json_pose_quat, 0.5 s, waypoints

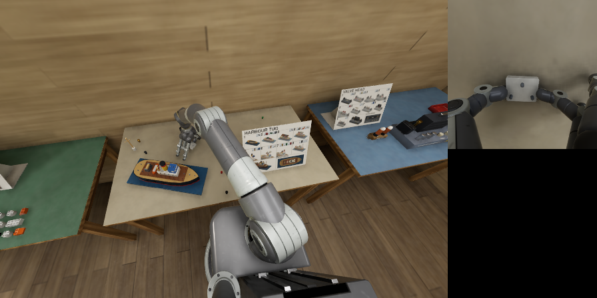R 704 301 14, 0 0 -100, -80 61 0, 46, tips 0 -37 159, 30 117 163, 0 33 160, -30 115 165. Base. Camera 12 149 925, 57 -7 -82, -12 -99 0
{"arm": {"position": [0.704, 0.301, 0.014], "rotation": [0.002, -0.444, 0.896, 0.000], "gripper": 0.046, "thumb": [0.000, -0.037, 0.159], "index": [0.030, 0.117, 0.163], "middle": [0.000, 0.033, 0.160], "ring": [-0.030, 0.115, 0.165]}, "base": [0.000, 0.000, 0.000]}

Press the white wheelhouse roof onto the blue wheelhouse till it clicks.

{"arm": {"position": [0.703, 0.301, 0.040], "gripper": 0.032, "thumb": [0.000, -0.032, 0.157], "index": [0.030, 0.105, 0.171], "middle": [0.000, 0.025, 0.157], "ring": [-0.030, 0.103, 0.172]}}
